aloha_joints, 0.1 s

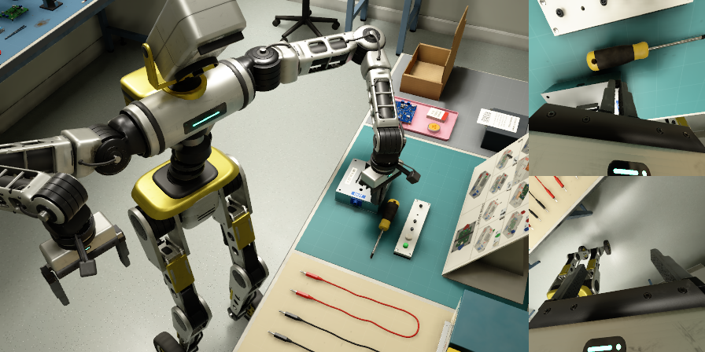R joints 10 111 12 112 118 -102 25, 310 -394 1199, 0 0 -100, 0 -100 0, 110. L joints 87 76 -109 113 81 -71 37, 362 351 906, -1 0 -100, -3 -100 0, 8. Torso joints 472. Base. Camera 936 -515 2005, -54 45 -71, 65 76 -2
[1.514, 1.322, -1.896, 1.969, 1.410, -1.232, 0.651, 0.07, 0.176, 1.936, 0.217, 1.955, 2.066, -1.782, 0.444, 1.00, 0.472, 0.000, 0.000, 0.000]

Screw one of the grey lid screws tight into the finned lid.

[1.560, 1.320, -1.949, 1.967, 1.419, -1.213, 0.120, 0.00, 0.174, 1.937, 0.217, 1.954, 2.066, -1.781, 0.444, 1.00, 0.472, 0.000, 0.000, 0.000]
